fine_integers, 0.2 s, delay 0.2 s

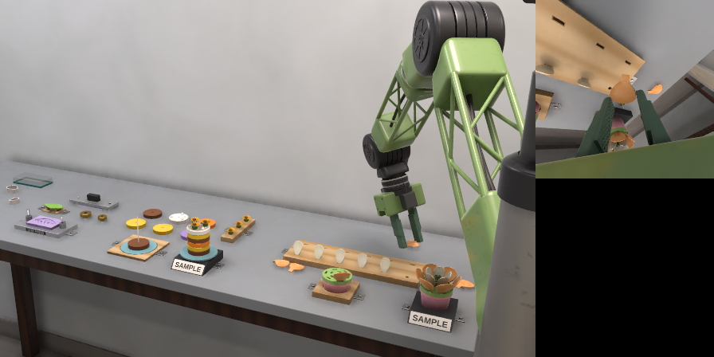R 857 -137 83, -30 -23 -93, 29 -95 14, 37. Base. Camera -390 433 695, 93 -16 -32, -17 -99 2
85740,-13738,8268,28805,3943,-4953,3663,0,0,0

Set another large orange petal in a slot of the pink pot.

81689,-5213,9343,24422,11255,-9643,3625,6,18,2
